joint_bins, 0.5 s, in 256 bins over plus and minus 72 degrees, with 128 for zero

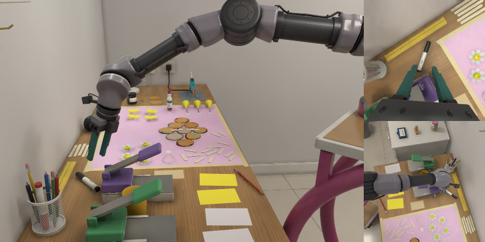R joints -26 77 30 49 -58 50 -143, 900 420 109, 28 17 -95, 17 -98 -12, 41. Camera 85 936 562, 62 -70 -35, -75 -66 -1

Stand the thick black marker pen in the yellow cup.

125 137 130 111 129 132 118 131
